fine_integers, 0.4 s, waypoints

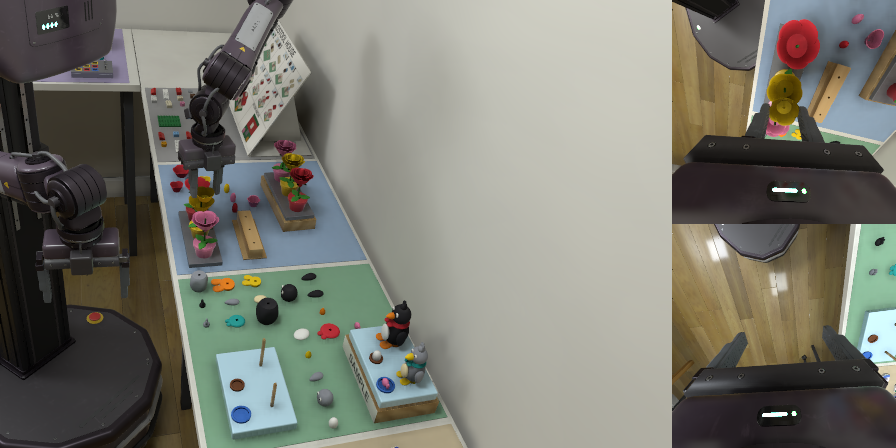R 389 -224 174, 0 0 -100, 71 71 0, 110. L 324 169 155, 0 0 -100, 53 85 0, 41. Base. Camera 1048 -773 975, -32 74 -59, 85 49 16
38932,-22390,17353,-12008,-28994,-9,11000,32419,16908,15487,-8670,-30174,38,4058,0,0,0

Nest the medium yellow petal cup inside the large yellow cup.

38913,-22340,17376,-12009,-28997,-5,11000,30976,17724,14948,-8665,-30176,36,3950,4,-1,-1
